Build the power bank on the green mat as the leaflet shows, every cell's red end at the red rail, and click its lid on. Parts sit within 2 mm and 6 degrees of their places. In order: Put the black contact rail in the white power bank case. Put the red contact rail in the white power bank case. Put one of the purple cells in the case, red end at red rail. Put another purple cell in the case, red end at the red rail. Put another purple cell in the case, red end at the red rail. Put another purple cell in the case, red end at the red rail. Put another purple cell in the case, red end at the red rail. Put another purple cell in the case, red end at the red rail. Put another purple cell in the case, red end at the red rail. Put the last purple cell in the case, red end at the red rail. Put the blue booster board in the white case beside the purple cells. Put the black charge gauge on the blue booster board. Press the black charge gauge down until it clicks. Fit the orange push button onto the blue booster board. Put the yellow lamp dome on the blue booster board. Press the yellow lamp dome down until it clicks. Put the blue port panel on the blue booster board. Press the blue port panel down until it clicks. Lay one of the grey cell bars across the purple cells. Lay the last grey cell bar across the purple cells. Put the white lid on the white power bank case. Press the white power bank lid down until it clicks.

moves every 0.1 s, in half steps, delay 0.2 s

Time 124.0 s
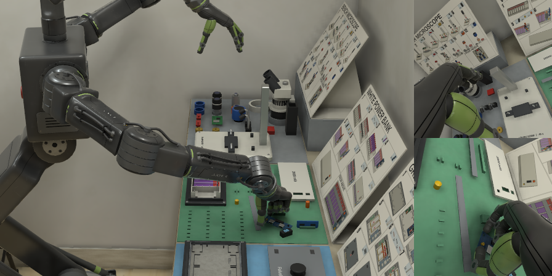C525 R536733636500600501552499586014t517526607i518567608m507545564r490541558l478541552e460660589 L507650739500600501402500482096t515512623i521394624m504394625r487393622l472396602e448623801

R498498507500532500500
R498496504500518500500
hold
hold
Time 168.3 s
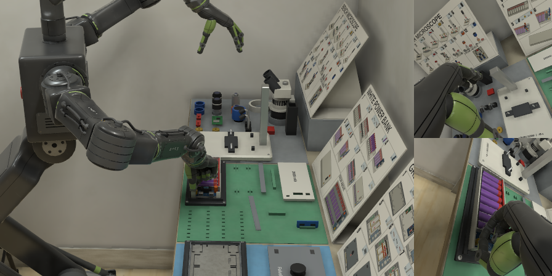C525 R489726663500600502524498597000t517540606i519551608m507544569r490541561l478540555e446652579 L507651739500600501402500482096t515512623i521394624m504394625r487393622l472396602e448623801

R498498504507452499500
R498500504504476499500t500501499
R497502503
R497504500
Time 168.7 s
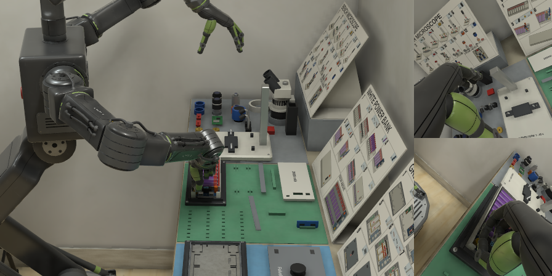C525 R490726664499600507485493599000t518540606i520551608m507544569r490541561l478540555e452654582 L507651739500600501402500482096t515512623i521394624m504394625r487393622l472396602e448623801

R497504500
R498502501
R498500501
hold
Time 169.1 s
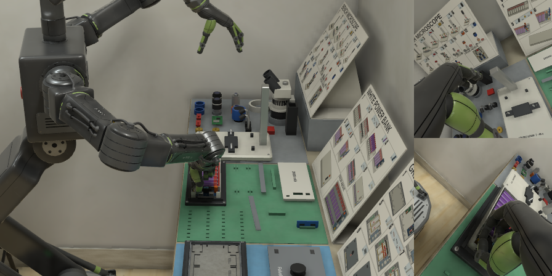C525 R489727664499600508484492598000t517539606i520551608m507544569r490541561l478540555e452655582 L507651739500600501402500482096t515512623i521394624m504394625r487393622l472396602e448623801

Ri500499499
hold
hold
R498502501
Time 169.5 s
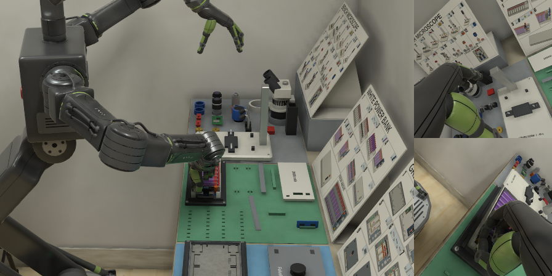C525 R489727664499600508484492598000t517539606i520551608m507544569r490541561l478540555e452655582 L507651739500600501402500482096t515512623i521394624m504394625r487393622l472396602e448623801

R498506501
R498510501t500503499i500497499
R497512500t501505498i501495498m500500498r500500499l501500499
R497516500t501506498i501494498m500500497r500501497l500501498
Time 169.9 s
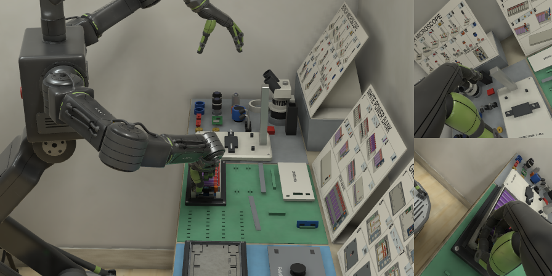C525 R490727664499600508484492598000t517540605i520551607m507544569r490541561l478540555e452655583 L507651739500600501402500482096t515512623i521394624m504394625r487393622l472396602e448623801

R497518500m500500497
R494518500m500500497r500501497l500501498
Rl500501498
R493518498m500501498r499501498
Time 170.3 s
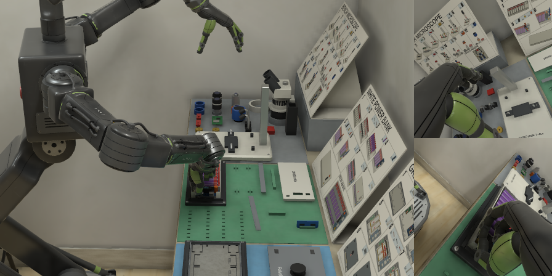C525 R490728664499600508484492598000t518540605i522550606m507544566r490542558l478541553e453656583 L507651740500600500402500482096t515512623i521394624m504394625r487393622l472396602e449623801

Rl500500499
hold
R496512498
R497500500500500500500e503492500
R498494501e501492502
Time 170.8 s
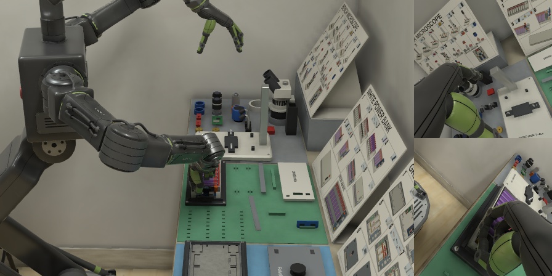C525 R490728664499600508485492598000t518540605i522550606m507545563r490543556l478542551e453656583 L507651740500600500402500482096t515512623i521394624m504394625r487393622l472396602e449623801

R498490501
R498480501
R498470501t501506497
R507460496
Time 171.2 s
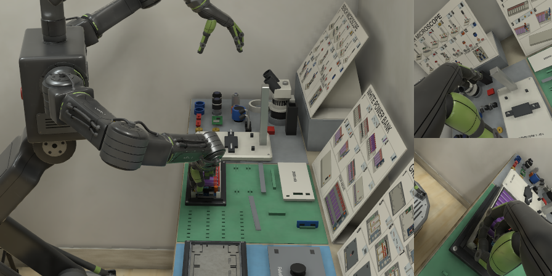C525 R490727664499600508484492598000t517540606i522550608m507545563r490543556l478542551e453654583 L507650739500600501402500482096t515512623i521394624m504394625r487393622l472396602e448623801

R522458489i499495496
R532466485
R534480484
R522490489t500504499i498497498m500501498r500501499l500500499
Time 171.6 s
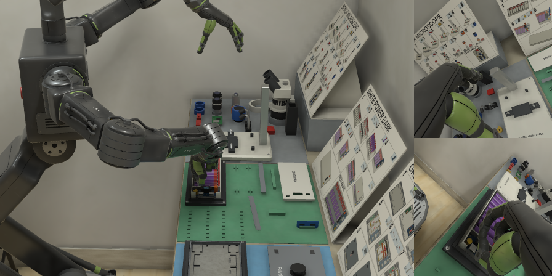C525 R492720662499600508485492598000t517540606i522550608m507545563r490543556l478542551e452653582 L507651739500600501402500482096t515512623i521394624m504394625r487393622l472396602e448623801

R507496496t500501499i498499499m500500501r500500501l501500500
R500498500i499499499m500499503r500499502l501499502
Rm500499504r500498503l501499503
Rm500499503r500500502l500500501
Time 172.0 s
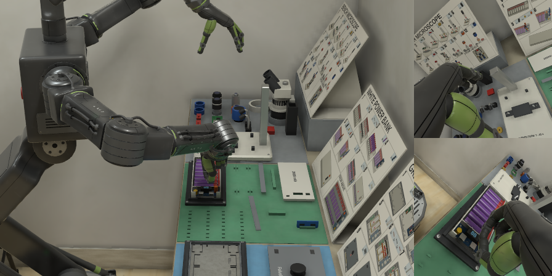C525 R498717660499600508484492598000t517541606i519551608m507545562r490543556l478542551e453652583 L507651739500600501402500482096t515512623i521394624m504394625r487393622l472396602e448623801

Rt501500501i500501502r500500502l501499501
Rt501493508i497513512m500500502r500500502
Rt499472519i495535519m500500504r500499503l500500502
Rt498456516i496548512m500500506r500499504l500500502
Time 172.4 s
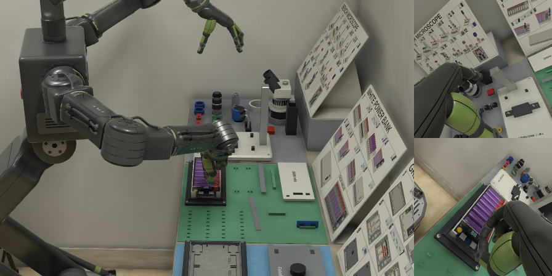C525 R498717660499600508484492598000t517539607i520552609m507544567r490542559l479541553e453652583 L507651739500600501402500482096t515512623i521394624m504394625r487393622l472396602e448623801

Rt499458507m499500506r500499504
Rt499475499r500498503l500500502
Ri500508498m500500502r500500502l500500502
Rt499496499i500504499r500500502
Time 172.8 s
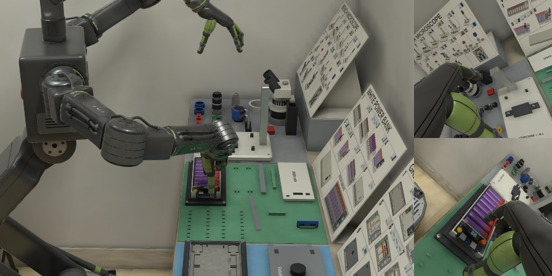C525 R498717660499600508484492598063t516494624i515600625m506544573r490541564l478540556e453652583 L507651739500600501402500482096t515512623i521394624m504394625r487393622l472396602e448623801

Rl500500502
hold
R500498500t500514502i500493502l501499502
R509498495500502497500t500517502i500489502
R521498490t500515501i500487501
R529498485500502494500t500510500i500489500
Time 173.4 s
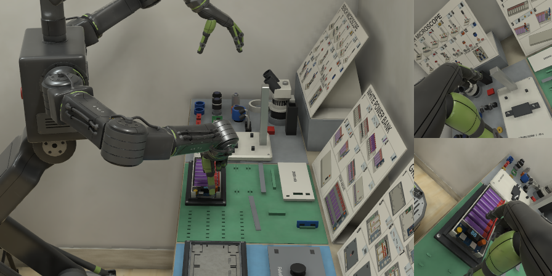C525 R498717660499600508484492598068t515491624i515604624m506544575r490540566l478540559e453652583 L507651739500600501402500482096t515512623i521394624m504394625r487393622l472396602e448623801

R534498481502504493500t500511500i500490500
R540498479501504492500t500513500i500489500
R546498476501506489500t500511500i500489500
R550498475502506487500t500509500i500489500e508496503
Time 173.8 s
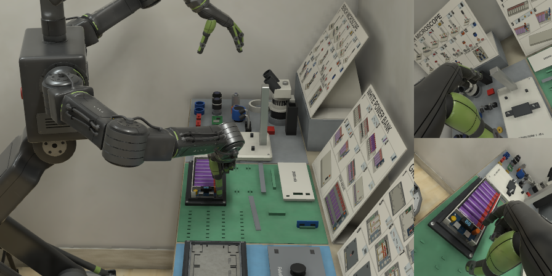C525 R504717657503600509486491599042t515509625i515588626m506544575r490540566l479539560e453653583 L507651739500600501402500482096t515512623i521394624m504394625r487393622l472396602e448623801

R555498471501508486500t500509500i500488500
R558496469501508483500t500509500i500487500
R559498467503508482500t500510500i500488500
R558498469503510482500t500503499i500495499m500500499
